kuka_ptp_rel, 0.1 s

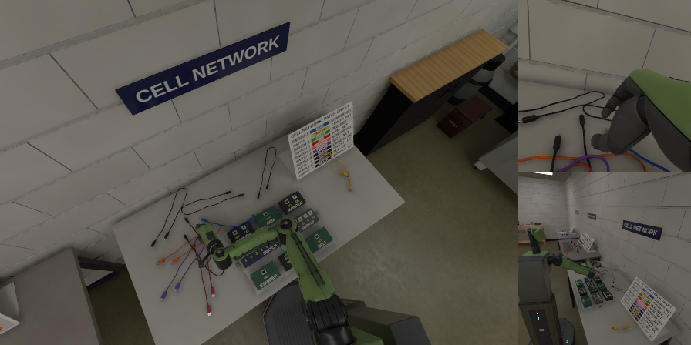R joints -6 61 105 -81 111, 464 -582 954, 43 -29 -85, 2 -94 33, 16, tips 15 25 124, 15 69 125, 6 43 74, -10 40 66. Torso joints 711. Base. Camera 270 -300 2116, -12 -40 -91, -97 25 2

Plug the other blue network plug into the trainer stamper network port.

PTP_REL {A1 0.05, A2 -0.23, A3 -1.26, A4 -0.76, A5 3.43}
